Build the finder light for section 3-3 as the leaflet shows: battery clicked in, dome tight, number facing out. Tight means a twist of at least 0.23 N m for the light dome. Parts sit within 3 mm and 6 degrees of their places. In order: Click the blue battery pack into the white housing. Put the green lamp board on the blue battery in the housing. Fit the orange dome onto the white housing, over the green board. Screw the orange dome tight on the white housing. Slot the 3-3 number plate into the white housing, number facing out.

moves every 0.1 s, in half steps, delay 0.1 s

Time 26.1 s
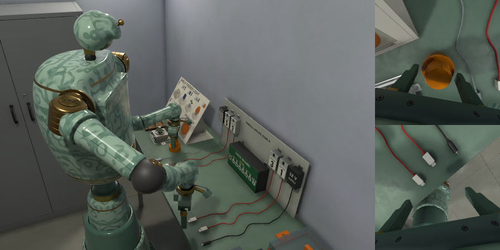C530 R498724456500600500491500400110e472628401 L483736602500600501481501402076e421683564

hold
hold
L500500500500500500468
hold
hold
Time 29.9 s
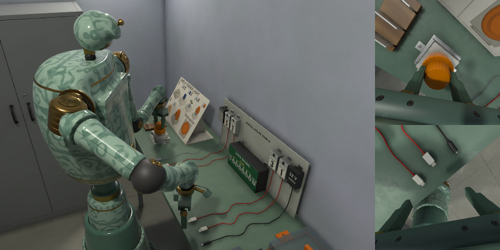C530 R498724456500600500491500400110e472628401 L460723630500600500574500433048e433682564

L500500500500592500500e441504532
L498500500500616498500
L498500500500620498500
L498500500500618500500
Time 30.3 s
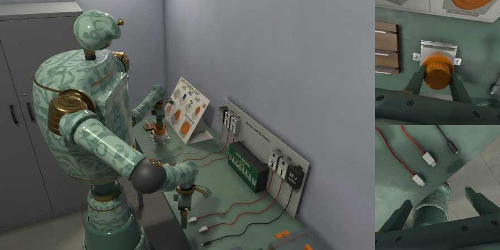C530 R498724456500600500491500400110e472628401 L460723630500600500518500402048e423682569

L498500500500618500500
L498500500500620500500
L498500502500620500500e449480553
L498500502500620500500
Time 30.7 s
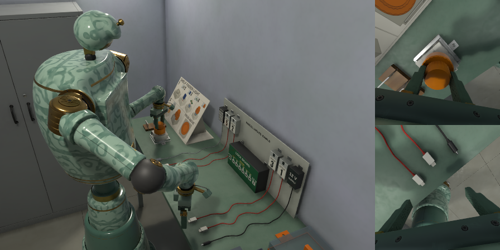C530 R498724456500600500491500400110e472628401 L460723630500600500429500430048e406679582

L498500502500618500500e460476547
L496500503500620500500
L496500503500620500500e470472543
L496502503502620500500
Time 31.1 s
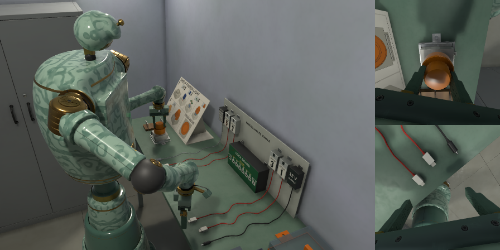C530 R498724456500600500491500400110e472628401 L460723630500600500400500498048e400674590

L496502503502620502500e479474539
L496500503500618502500
L497500505500620502500e485474536
L497500505500620502500
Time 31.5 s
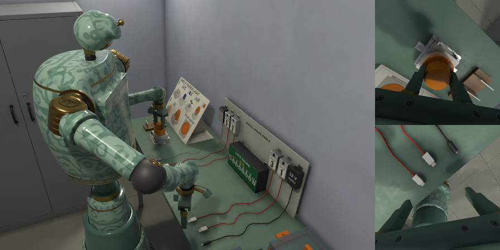C530 R498724456500600500491500400110e472628401 L460724630500600500443500582048e394667600

L497500505502612502500e489476529
L497500505502572502500
hold
hold
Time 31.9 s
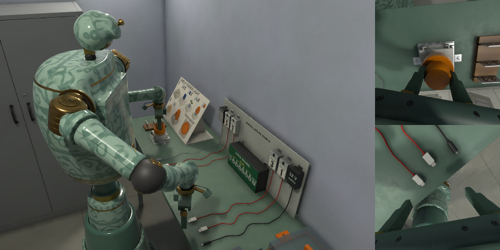C530 R498724456500600500491500400110e472628401 L460724630500600500493500600048e392664604

hold
L500500500500500500500
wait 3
L498500502500500500512
L497500505
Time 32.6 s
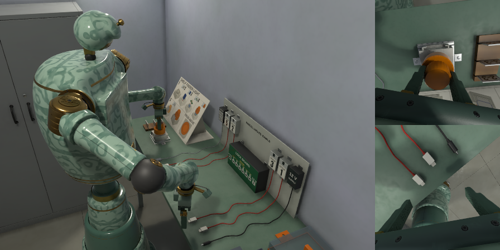C530 R498724456500600500491500400110e472628401 L460724630500600500494500600048e392664604

L497500505500498502500
hold
L500498500500482500500
L500498498500438500500e505514483
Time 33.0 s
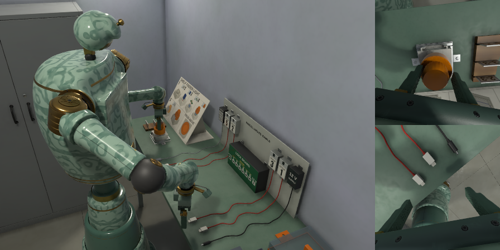C530 R498724456500600500491500400110e472628401 L459724631500600501488499599060e392664604

L500498498500402500500
L502500498502384500500e514526469
L500500500502384502500e517528464
L500500498500384500500
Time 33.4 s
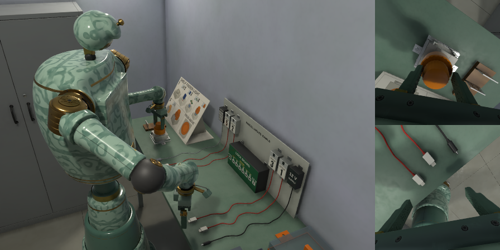C530 R498724456500600500491500400110e472628401 L460724630500600501429499570060e394667600

L500498500500384500500e522526465
L500500500500384500500
L502500498500382502500e531528459
L500500498500382502500
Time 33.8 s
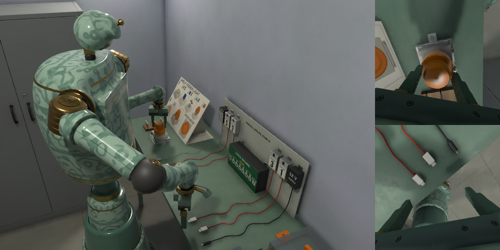C530 R498724456500600500491500400110e472628401 L460724630500600500402500482060e400674590

L500500500500382502500e538526454
L500500500500384502500
L502500498500382500500e549524449
L502500500500384500500
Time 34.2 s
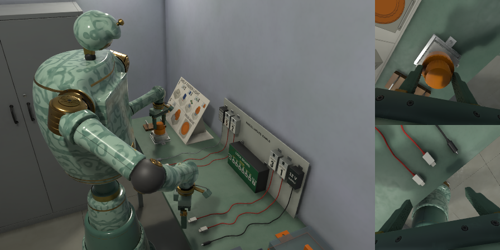C530 R498724456500600500491500400110e472628401 L460724630500600499449499414060e409680580

L502500500500382502500
L500498500500382502500e565512448
L500500500500384502500
L500500500500384502500
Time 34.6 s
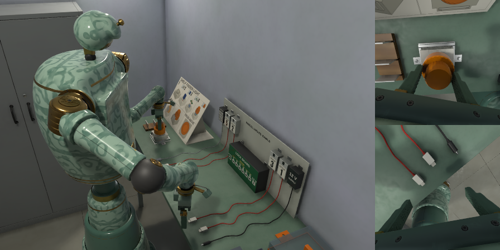C530 R498724456500600500491500400110e472628401 L460724631501600499532499405060e422682570

L500500500500384502500
L500498500500384502500
L500498500500384502500
L500498500502386502500
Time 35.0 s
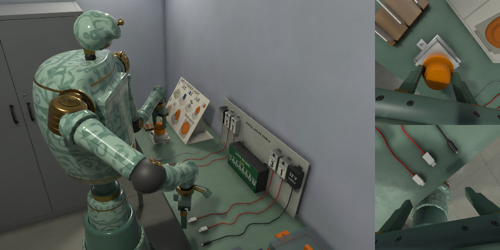C530 R498724456500600500491500400110e472628401 L460724631501600499593499462060e437681563

L500500500502384502500e558484476
L500498500500382502500
L500498500500384502500
L500498500500384502500e556476487
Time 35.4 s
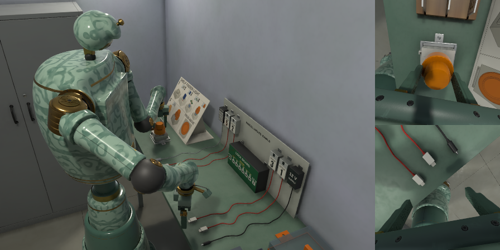C530 R498724456500600500491500400110e472628401 L460724631501600500593499536060e447678559

L500500500502404502500
L500500500502446500500
hold
L498498502
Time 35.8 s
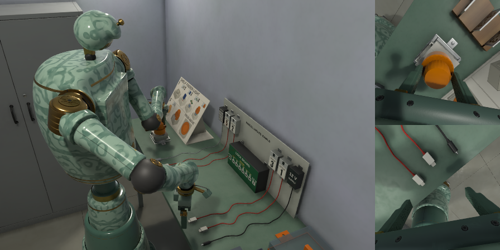C530 R498724456500600500491500400110e472628401 L460724630500600501560499580060e457674557

hold
L500498500500500500483
hold
L500500500
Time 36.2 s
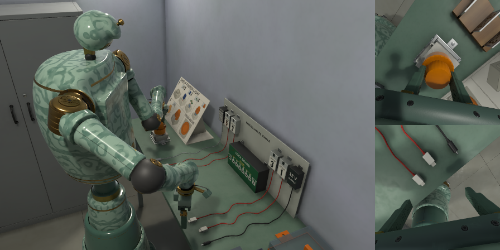C530 R498724456500600500491500400110e472628401 L460724630500600501560499580048e457674557

L500500502500502500500
L500500502500518500500
L500500502500562500500
L500500500500600498500e447526511
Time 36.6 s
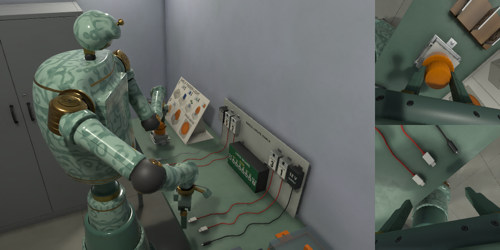C530 R498724456500600500491500400110e472628401 L460724631500600501568499574048e456674557

L500500500500616498500
L500500502500618498500
L500500502500618500500e433520522
L500502500500618500500
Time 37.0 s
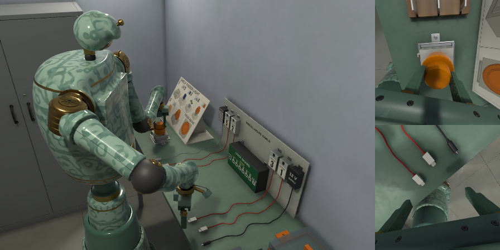C530 R498724456500600500491500400110e472628401 L460724631500600500600500500048e445679560

L500502500500620498500
L500502500500618498500
L500502500500620498500e424506538
L498502500500620498500
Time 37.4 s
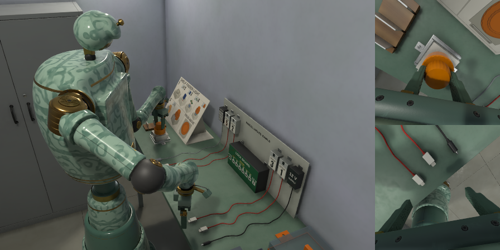C530 R498724456500600500491500400110e472628401 L460724630500600500556500417048e427682567

L498502500500618498500
L498502500500616500500
L500500500500616500500
L498500500500616500500
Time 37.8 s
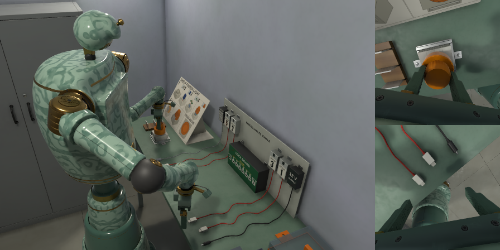C530 R498724456500600500491500400110e472628401 L460724630500600500484500401048e416681574

L498500502500618500500e449480553
L498500502500618500500
L498500502500616500500e463476548
L498500502500618500500
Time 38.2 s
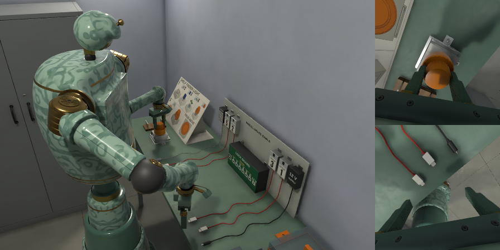C530 R498724456500600500491500400110e472628401 L460724630500600500410500457048e402676587

L496500503500616502500e470474543
L496500503500618502500
L496500503500618502500e479474539
L496500503500618502500
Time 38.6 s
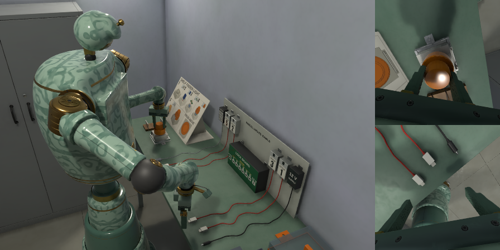C530 R498724456500600500491500400110e472628401 L460724630500600500408500540048e396670596

L496500503500618502500e484474534
L495500503500618502500
L495500505502618502500e488474531
L497500505502600502500
